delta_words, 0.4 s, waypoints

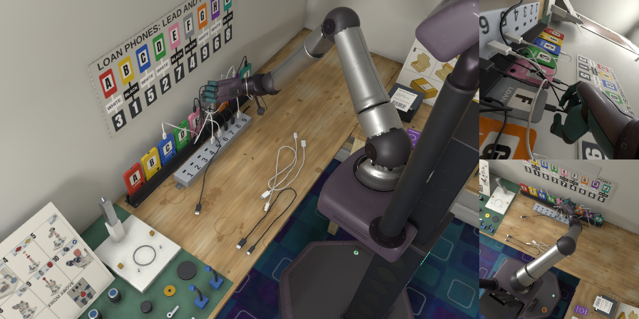R -119 989 1153, -82 25 52, -57 -17 -81, 7, tips 18 31 106, 18 63 108, 7 43 74, -10 40 64, -22 40 58. Base. Camera 1168, 0 76 65, 100 0 0

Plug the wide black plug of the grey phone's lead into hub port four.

R right 5 up 2 near 6 open 6t499495501i499504500m500500500r500500502l501499502
